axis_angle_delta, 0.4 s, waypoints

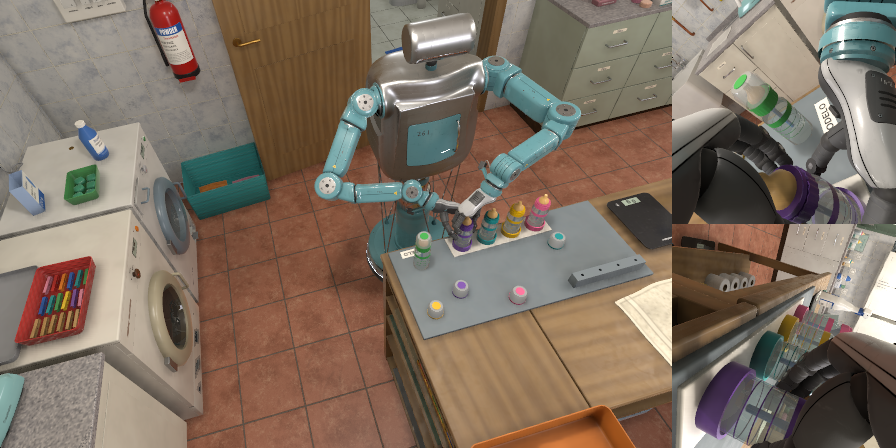R 486 -34 935, 87 14 -47, -17 99 -2, 45, tips 15 16 124, 20 76 126, 5 76 125. L 490 -34 988, 0 1 -100, -29 96 1, 55, tips 15 -11 124, 21 -81 125, 4 -82 126. Base. Camera 1248 -567 2063, -64 9 -76, 25 96 -9

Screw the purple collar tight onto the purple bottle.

right position: 0.0 0.0 0.0; gripper: 3.0; thumb: 0.0 2.2 -0.4; index: 0.0 -1.4 -0.3; middle: 0.0 -0.7 -0.2
left position: 0.0 -0.2 0.0; rotation: -0.01 0.00 1.00 42.5; gripper: 5.6; thumb: 0.0 0.0 0.0; index: 0.0 0.0 0.0; middle: 0.0 0.0 0.0
base: 0.0 0.0 0.0
